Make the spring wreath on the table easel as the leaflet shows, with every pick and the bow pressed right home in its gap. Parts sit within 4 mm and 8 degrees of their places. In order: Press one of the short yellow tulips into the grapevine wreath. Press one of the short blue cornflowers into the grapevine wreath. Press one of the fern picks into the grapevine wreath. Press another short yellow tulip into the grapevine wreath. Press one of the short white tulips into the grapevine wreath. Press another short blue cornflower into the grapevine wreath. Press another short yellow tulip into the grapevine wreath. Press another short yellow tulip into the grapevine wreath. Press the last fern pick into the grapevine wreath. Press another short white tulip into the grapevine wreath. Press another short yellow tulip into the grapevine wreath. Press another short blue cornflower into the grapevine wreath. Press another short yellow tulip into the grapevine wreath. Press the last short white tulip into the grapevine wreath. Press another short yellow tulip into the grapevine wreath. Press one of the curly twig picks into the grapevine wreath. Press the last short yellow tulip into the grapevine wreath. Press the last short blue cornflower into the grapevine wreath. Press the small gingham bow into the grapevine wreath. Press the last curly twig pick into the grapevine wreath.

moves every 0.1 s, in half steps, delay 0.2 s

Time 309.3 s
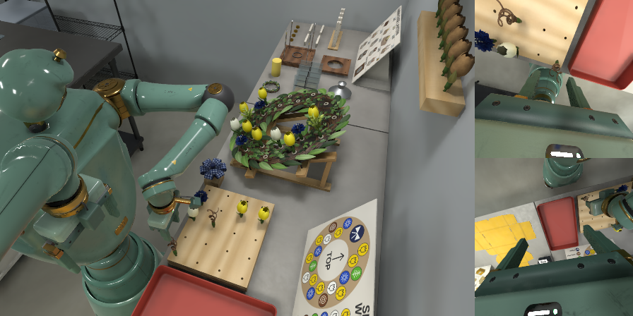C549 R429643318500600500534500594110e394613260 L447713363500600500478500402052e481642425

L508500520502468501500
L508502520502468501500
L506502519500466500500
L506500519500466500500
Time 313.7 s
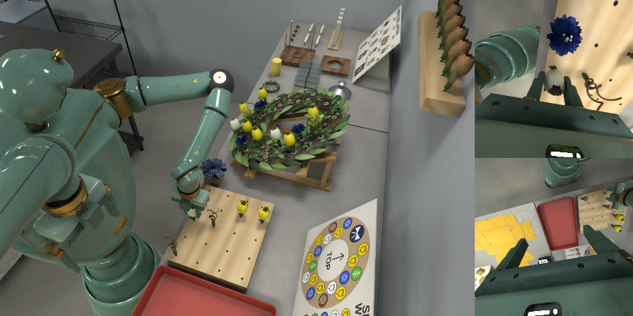C549 R429643318500600500534500594110e394613260 L456735390495600502594505467035e481648450

hold
hold
hold
L499492502
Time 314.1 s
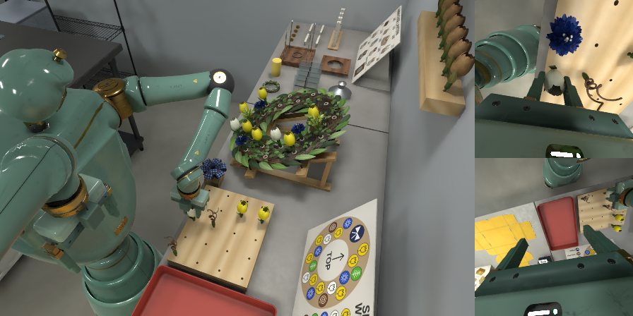C549 R429643318500600500534500594110e394613260 L456735390495600502594505467035e481648450

L499484502
L502474501499500497504
L503464499
L505456498
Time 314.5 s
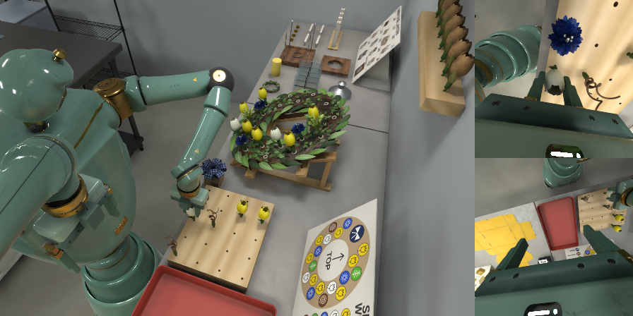C549 R429643318500600500534500594110e394613260 L456734390494600502594506467034e481647451

L505452498
L503442499500500496500
L497430501
L501418503
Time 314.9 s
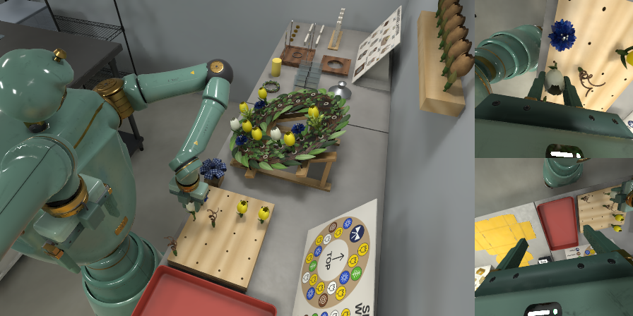C549 R429643318500600500534500594110e394613260 L457725390495600501594505467033e480641452

L504414508
L509412516
L514414525
L520418539500500500500
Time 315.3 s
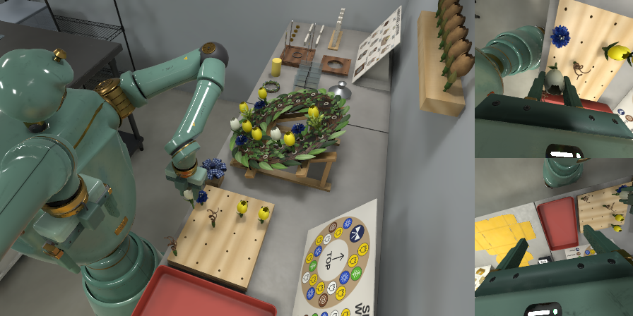C549 R429643318500600500534500594110e394613260 L457708391496600501594504467033e477630456

L525426552501500498500
L533440566501500496500
L539456572500500496500
L542468575500500496500
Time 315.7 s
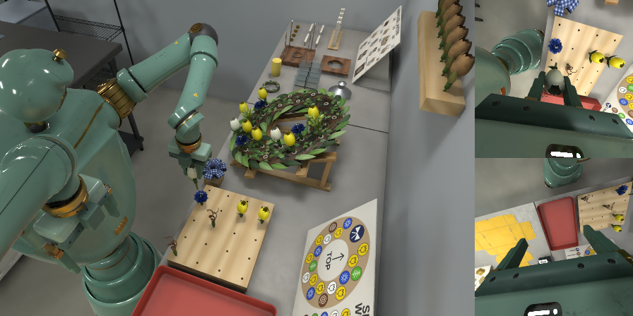C549 R429643318500600500534500594110e394613260 L462692400497600500594503467033e469622468

L544470578500500496500
L542470577500500494500
L543470580498500493500
L539474579499500491500
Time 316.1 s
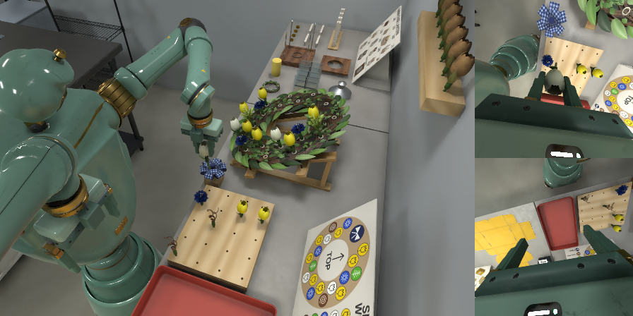C549 R429643318500600500534500594110e394613260 L471684415500600498594499467033e459626485

L537476580499500491500
L538480582499500491500
L539482585499500491500
L539484585499500491500
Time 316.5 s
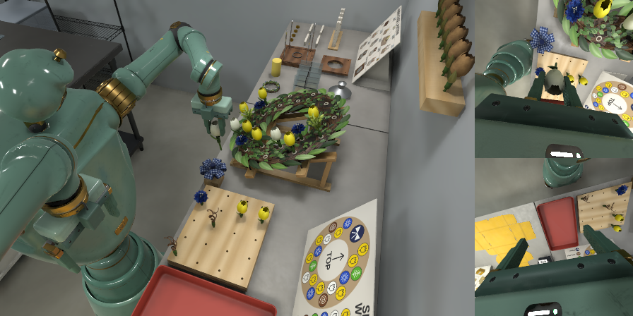C549 R429643318500600500534500594110e394613260 L479679431506600496594493467033e448635498

L536488586499498491500
L536490588499498491500
L538492589499500491500
L537496590499500491500
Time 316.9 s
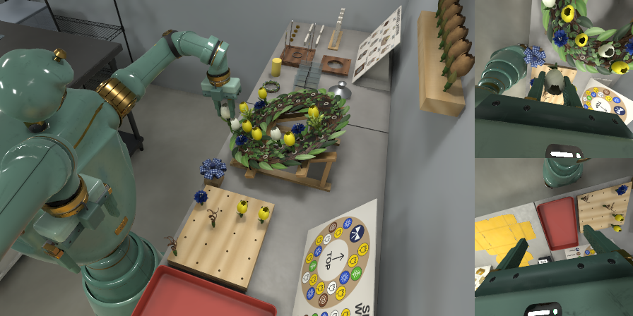C549 R429643318500600500534500594110e394613260 L487676449512599494594486468033e439645505

L534498592497500490500
L532498591497500490500
L533498589499500491500
L534498587499500491500
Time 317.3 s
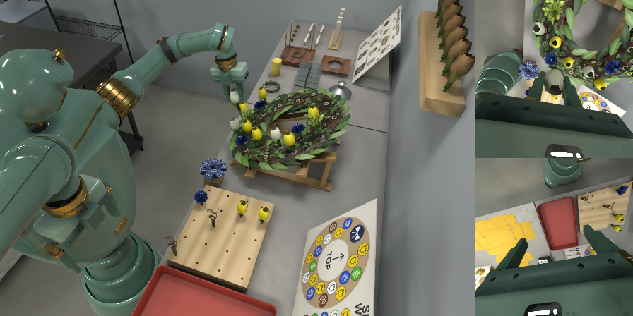C549 R429643318500600500534500594110e394613260 L494675467519598491592479468033e432653508

L534498585499498491500
L536498588499498491500e498516499
L537498590499500491500
L537498590498500493500
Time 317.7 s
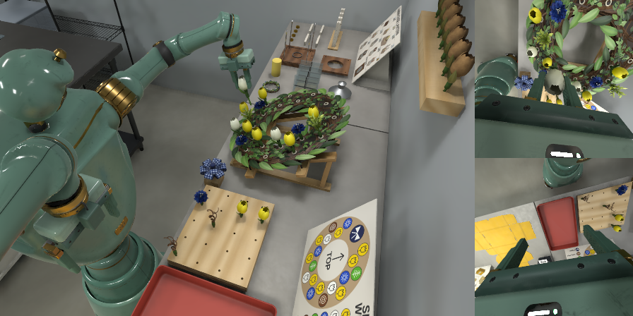C549 R429643318500600500534500594110e394613260 L501674484524596490591473469033e428657509

L537498590500500494500
L537500590500498494500
L538504587500498494500
L542514582
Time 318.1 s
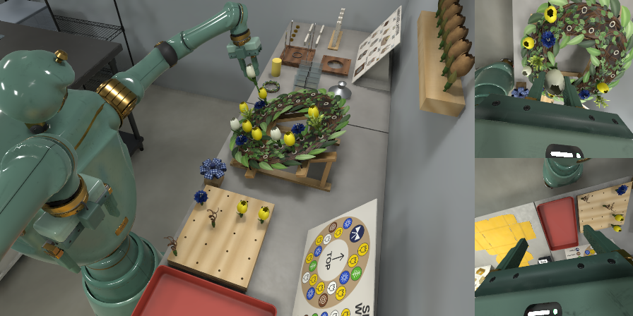C549 R429643318500600500534500594110e394613260 L509674503529595488590469469033e429657509

L546528571501500496500
L549548552
L548562533
L537564514
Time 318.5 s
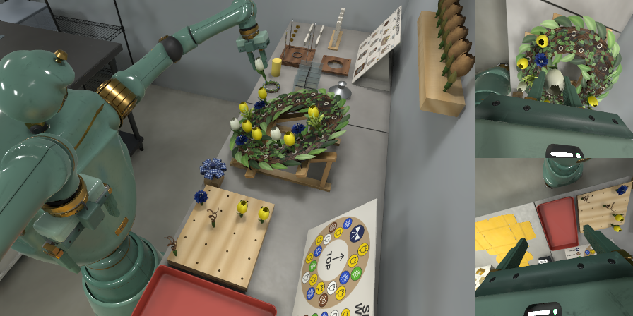C549 R429643318500600500534500594110e394613260 L518678518531594486589467469033e434652507

L529560502
L520552497
L518544496
L514538497501500498500
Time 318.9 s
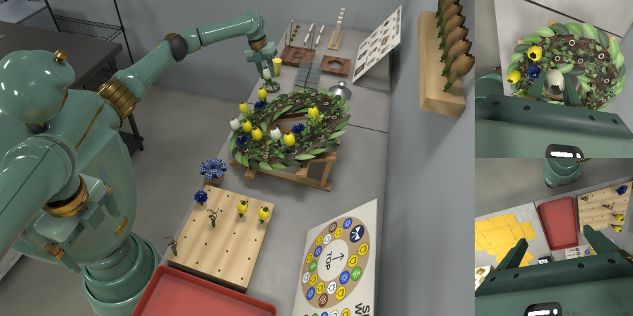C549 R429643318500600500534500594110e394613260 L525691520531594487589466469033e439648505

L512532496
L508524496
L505516498
hold
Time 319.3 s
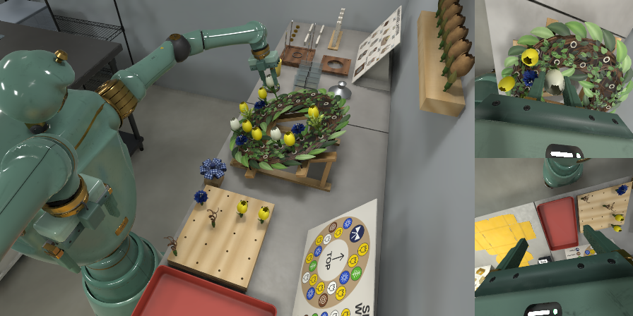C549 R429643318500600500534500594110e394613260 L528699519532594487589466469033e442648504

hold
hold
L501500498
L501504496
L504508495501500503500
